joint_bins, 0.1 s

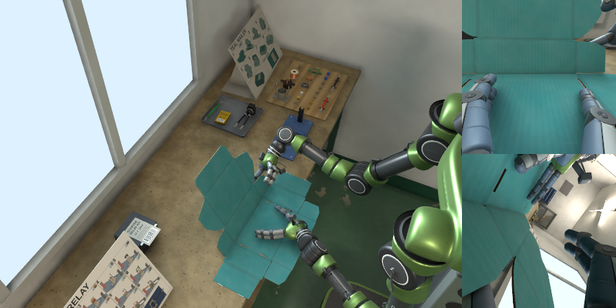R joints 12 24 74 54 -87 -127, 612 -106 893, -14 99 -9, -62 -2 78, 84, tips 0 -53 145, 12 49 147, -12 49 147. L joints -31 -14 104 48 -19 46, 532 -16 816, 97 -8 -24, -10 -99 -6, 126, tips 0 75 145, 12 -74 147, -12 -75 146. Torso joints 546. Base. Camera 236 878 2243, 30 -59 -75, -89 -45 0

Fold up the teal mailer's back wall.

129 120 139 131 130 120 173 128 127 128 128 128 128 128 128 128 128 128 128 128 128 128 255 128 128 128 128 128 128 128 128 128 128 128 128 128
